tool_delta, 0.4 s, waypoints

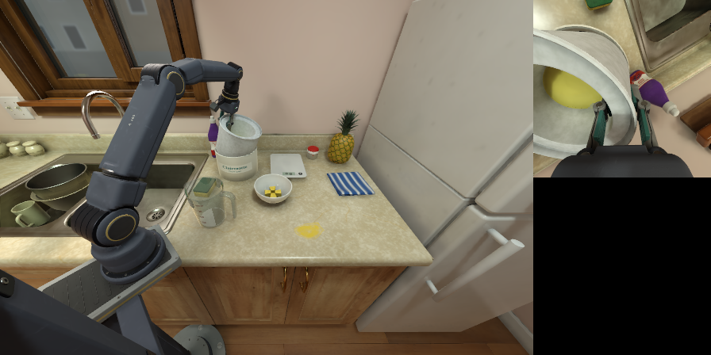R -185 295 760, -30 94 13, -87 -33 37, 25. Camera 511, 0 60 80, 100 0 0

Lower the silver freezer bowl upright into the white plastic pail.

R500501491507500500475
